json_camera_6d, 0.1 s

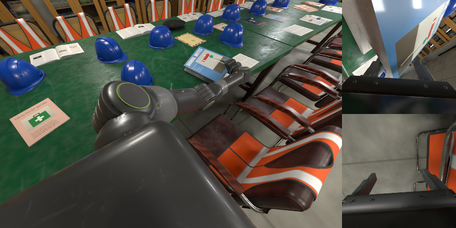R 593 444 373, 0 59 81, -57 -67 48, 110. L 360 -320 777, -4 -58 81, -60 -64 -49, 73. Camera 550, 0 -58 -81
{"right": {"position": [0.593, 0.444, 0.373], "rotation": [-0.825, 0.460, -0.329, -0.566, -0.668, 0.484], "gripper": 0.110}, "left": {"position": [0.360, -0.320, 0.777], "rotation": [-0.803, 0.505, 0.318, -0.595, -0.640, -0.486], "gripper": 0.073}}

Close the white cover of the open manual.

{"right": {"position": [0.593, 0.444, 0.372], "rotation": [-0.825, 0.461, -0.328, -0.565, -0.667, 0.485], "gripper": 0.110}, "left": {"position": [0.369, -0.321, 0.783], "rotation": [-0.881, 0.372, 0.291, -0.472, -0.719, -0.511], "gripper": 0.072}}
